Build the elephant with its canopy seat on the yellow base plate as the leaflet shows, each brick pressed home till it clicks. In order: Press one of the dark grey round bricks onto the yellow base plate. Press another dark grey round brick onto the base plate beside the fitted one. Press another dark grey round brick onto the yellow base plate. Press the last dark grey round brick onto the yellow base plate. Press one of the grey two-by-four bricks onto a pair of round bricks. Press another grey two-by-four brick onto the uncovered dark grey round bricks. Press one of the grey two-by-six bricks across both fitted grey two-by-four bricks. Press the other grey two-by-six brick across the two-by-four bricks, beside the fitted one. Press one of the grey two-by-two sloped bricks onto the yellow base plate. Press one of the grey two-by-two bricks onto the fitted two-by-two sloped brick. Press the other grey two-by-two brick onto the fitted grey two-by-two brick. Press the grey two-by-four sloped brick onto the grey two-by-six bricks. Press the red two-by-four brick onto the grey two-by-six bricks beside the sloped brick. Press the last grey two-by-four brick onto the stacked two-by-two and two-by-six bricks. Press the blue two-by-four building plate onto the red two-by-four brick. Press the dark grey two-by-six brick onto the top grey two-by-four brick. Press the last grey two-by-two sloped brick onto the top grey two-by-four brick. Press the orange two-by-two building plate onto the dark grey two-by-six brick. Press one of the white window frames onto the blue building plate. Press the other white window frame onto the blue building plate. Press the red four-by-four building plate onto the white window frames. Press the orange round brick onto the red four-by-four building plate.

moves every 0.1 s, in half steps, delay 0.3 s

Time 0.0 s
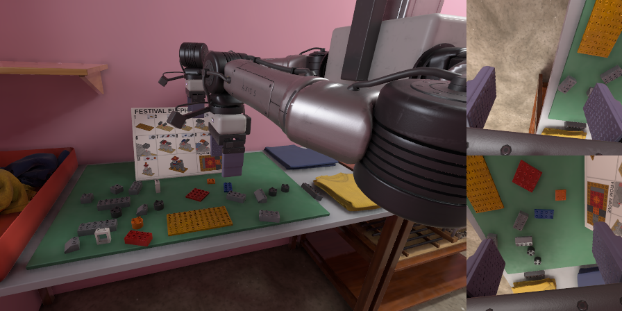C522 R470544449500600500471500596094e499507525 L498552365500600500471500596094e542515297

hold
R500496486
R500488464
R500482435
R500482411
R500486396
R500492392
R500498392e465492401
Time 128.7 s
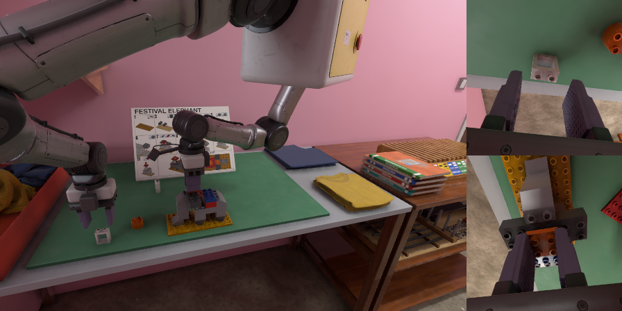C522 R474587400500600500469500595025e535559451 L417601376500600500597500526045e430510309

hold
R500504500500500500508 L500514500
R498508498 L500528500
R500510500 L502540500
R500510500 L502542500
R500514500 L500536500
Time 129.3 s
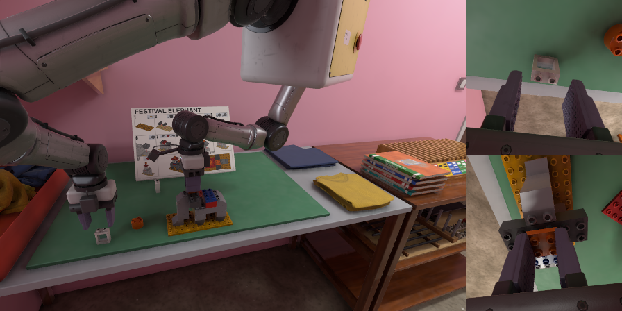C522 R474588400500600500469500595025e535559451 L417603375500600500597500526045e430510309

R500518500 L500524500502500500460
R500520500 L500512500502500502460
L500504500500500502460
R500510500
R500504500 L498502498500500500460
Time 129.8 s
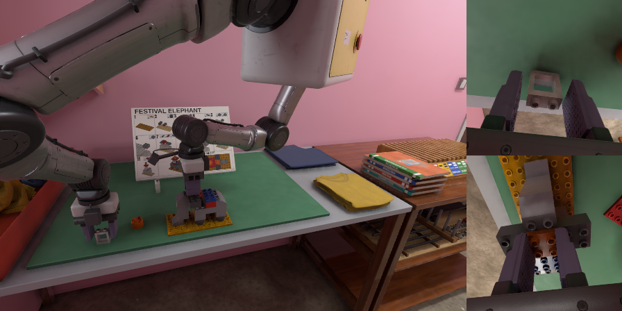C522 R474590400500600500469500595025e535559451 L417612376501600500597499526045e431516312

R500502500
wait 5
R500502500500500500510
R500502500500500500507
hold
hold
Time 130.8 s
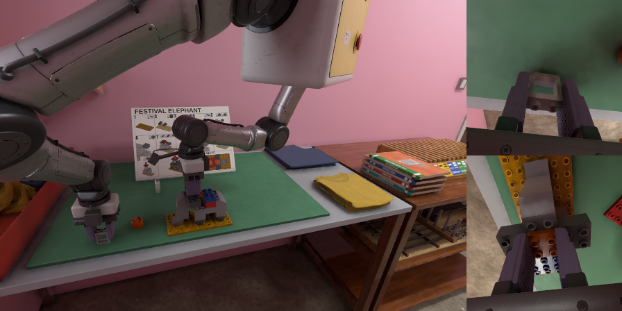C522 R474590400500600500469500595025e535560451 L417612376500600500597500526031e431516312

hold
hold
R500488500
R500468500
R492462509
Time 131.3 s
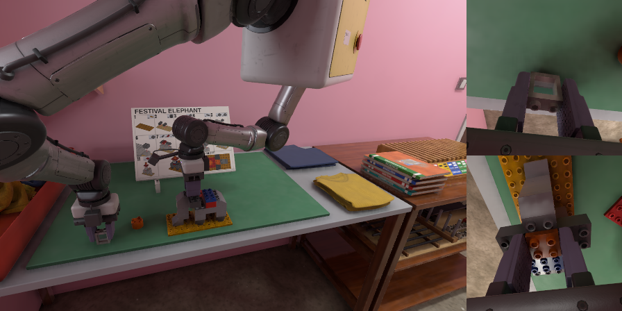C522 R474590400500600500469500595032e535560451 L417612376500600500597500526031e431516312

R477476524
R458490544500500500514 L500490500
R442496564500498500500 L500472502
R431504576 L509458506
R429512577500498500500 L526456512
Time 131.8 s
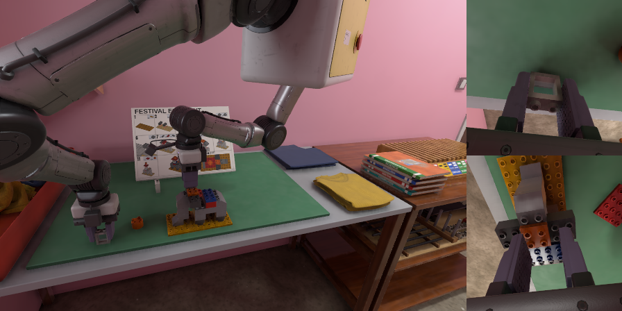C522 R470584403500600500469500595032e533559452 L417612375500600500597500526031e431516312

R432524574500496500500 L554452517500498498500
R434534572 L579440522
R434540572 L592432529500498500500
R436544573500498502500 L596430532
R439544567 L597432532498498500500e496506511
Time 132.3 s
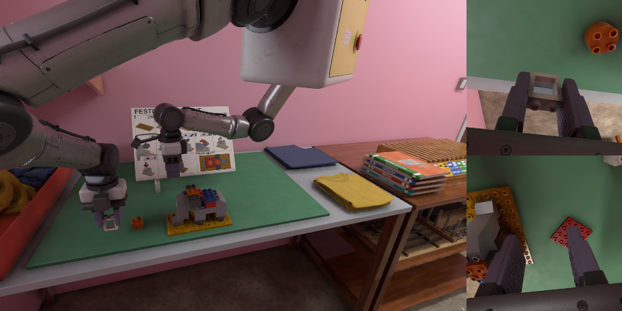C522 R454587420501600500467500594046e524554461 L423602377500600500596500526031e431512309

R444542562502498500500 L601436533e494514521
R455534548 L603444534500498498500
R469526530500498502500 L607456534500498498500
R487516516 L611474535500496500500
R496506507 L617496538
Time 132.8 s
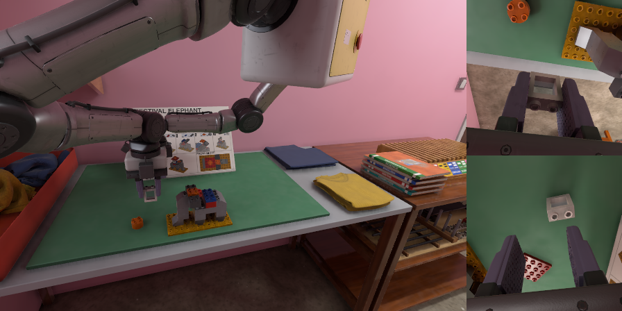C522 R438598438501600500465500594046e514548467 L448584385499600500596501528031e431513310

L611514535
L596524530500498498500
L569530520
L538534512
L513528505e508512510
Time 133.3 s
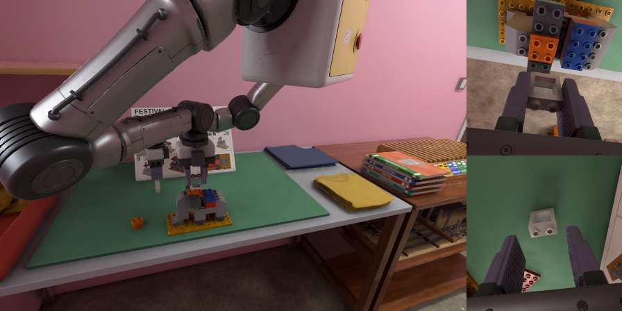C522 R434601443500600500464500593046e511545467 L480580396500600500595500530031e436530324

L502518500500500500500e499502504
L498510500
L500506500
L500504500
hold
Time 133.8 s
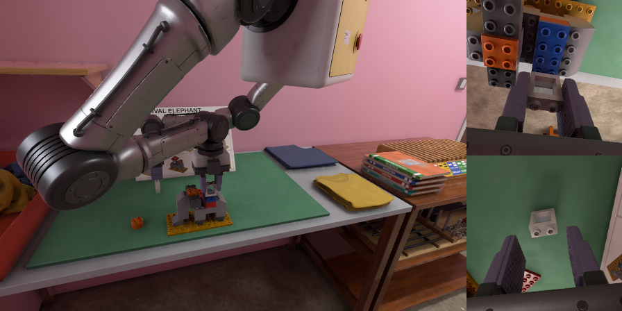C522 R434601443500600500464500593046e511546467 L487586398500600500595500531031e441538330

hold
hold
R498514500500498500500 L500504500
R498530498 L500508500
R500540498500498500500 L500510500
R500542498 L500510500
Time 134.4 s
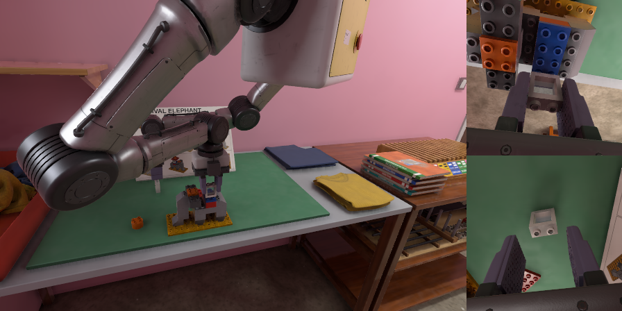C522 R434601443500600500464500593046e511546467 L487587398500600500595500531031e441539330

R500536500 L500510500
R500524500500500500460 L500512500500498500500
R502512502500500500460 L500516500
R502504500500500500460
R502502500 L502514500
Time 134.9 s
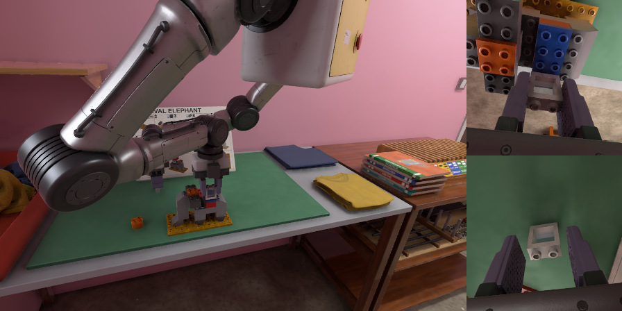C522 R433610443500600500463500593046e510545464 L487589398500600500595500531031e442539330

R502502500500500500462 L502512500
L502510500
hold
hold
hold
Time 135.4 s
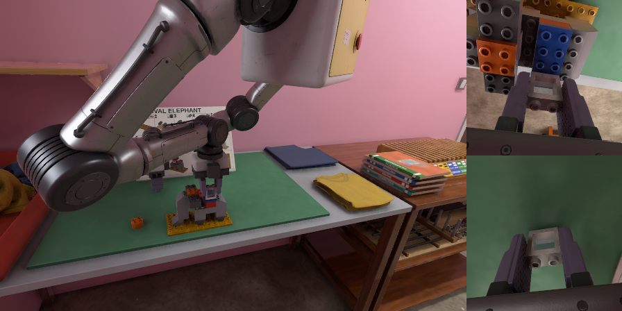C522 R433612443500600500463500593031e510545463 L487589398501600500595499532031e442539330

hold
L502502502
L502494502
hold
R500502500 L500500500
L500506500
L500508500
L500510500
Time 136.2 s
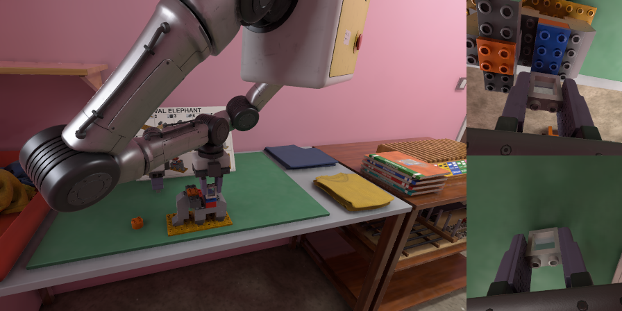C522 R434612443500600500463500593031e510545463 L487588398500600500595500532031e442539330

L500512500
L500510500
L500510500
L500506500
L500504500
